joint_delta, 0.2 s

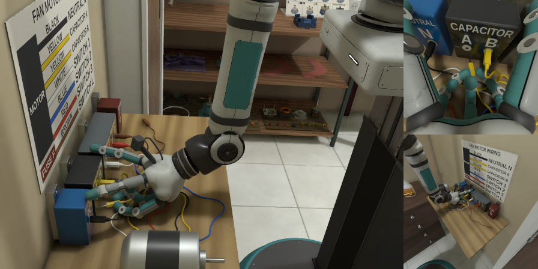R joints -33 66 107 26 -51 138, 623 261 14, 82 12 -55, -34 -68 -65, 89, tips 0 -119 127, 112 -36 129, 11 13 146, 12 -17 93, -7 -4 141. Torso joints 863. Base. Camera 492 847 556, -4 -85 -53, -100 1 7

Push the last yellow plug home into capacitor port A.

R500501499500500500484t500500500i500500500m493493494r500500500l510505492 B500500500
